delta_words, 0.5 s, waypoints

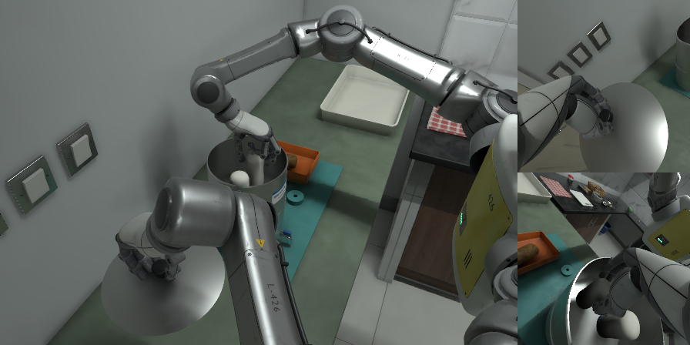R -5 671 840, -1 100 -1, 100 1 -9, 49, tips 13 18 134, 25 83 135, 7 83 135, -11 44 68. L -156 557 411, 0 100 0, 83 0 -56, 22, tips 15 -30 134, 25 -68 135, 7 -68 136, -11 -63 131. Base. Camera 1775, 0 65 76, 100 -1 0

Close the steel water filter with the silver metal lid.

R up 1 tipaway 1 ccw 22 close 21t501513499i500494500m500494499r500500503 L right 1 up 1 tipaway 0 close 15t498481494i498512496m500505499r500499500 B500500500
